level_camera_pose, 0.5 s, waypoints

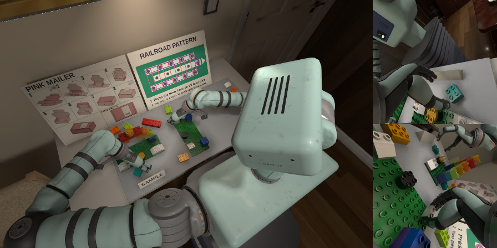R -25 762 465, -14 96 25, -88 0 -48, 26, tips 12 18 104, 18 57 106, 4 57 105. L -172 732 215, 1 100 1, -96 1 27, 59, tips 12 -3 104, 18 -74 106, 3 -74 106. Base. Camera 798, 3 86 51, 100 -4 0
R494690366486596525412500452026t500500500i500500500m500500500 L457683304501600501404501527059t500500500i500500500m500500500 B500500500

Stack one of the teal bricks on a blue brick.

R494691366486596526413500452011t502518495i500489497m500492497 L453688302500600500405500532059 B500501500
